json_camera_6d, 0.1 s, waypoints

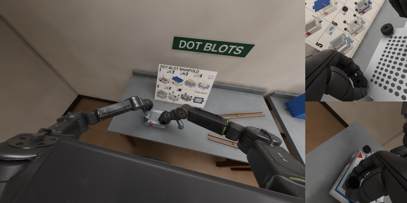R 78 148 706, 1 56 83, -98 -15 11, 17, tips 12 23 104, 19 53 106, 5 52 105, -9 36 47, -18 35 43. L -28 55 767, 0 55 83, -65 63 -42, 17, tips 12 -22 104, 20 -53 105, 5 -51 105, -9 -36 47, -18 -35 43. Base. Camera 748, 0 -55 -83
{"right": {"position": [0.078, 0.148, 0.706], "rotation": [-0.187, 0.817, -0.546, -0.982, -0.150, 0.112], "gripper": 0.017, "thumb": [0.012, 0.023, 0.104], "index": [0.019, 0.053, 0.106], "middle": [0.005, 0.052, 0.105], "ring": [-0.009, 0.036, 0.047], "little": [-0.018, 0.035, 0.043]}, "left": {"position": [-0.028, 0.055, 0.767], "rotation": [0.758, 0.544, -0.361, -0.652, 0.630, -0.421], "gripper": 0.017, "thumb": [0.012, -0.022, 0.104], "index": [0.020, -0.053, 0.105], "middle": [0.005, -0.051, 0.105], "ring": [-0.009, -0.036, 0.047], "little": [-0.018, -0.035, 0.043]}, "base": [0.000, 0.000, 0.000]}

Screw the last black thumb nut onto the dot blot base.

{"right": {"position": [0.078, 0.148, 0.706], "rotation": [-0.643, 0.638, -0.424, -0.766, -0.530, 0.363], "gripper": 0.003, "thumb": [0.013, 0.036, 0.102], "index": [0.019, 0.046, 0.104], "middle": [0.005, 0.046, 0.103], "ring": [-0.009, 0.036, 0.047], "little": [-0.018, 0.034, 0.044]}, "left": {"position": [-0.027, 0.056, 0.767], "rotation": [0.329, 0.786, -0.523, -0.944, 0.273, -0.184], "gripper": 0.002, "thumb": [0.014, -0.033, 0.102], "index": [0.019, -0.044, 0.103], "middle": [0.005, -0.048, 0.103], "ring": [-0.009, -0.036, 0.047], "little": [-0.018, -0.035, 0.043]}, "base": [0.000, 0.000, 0.001]}
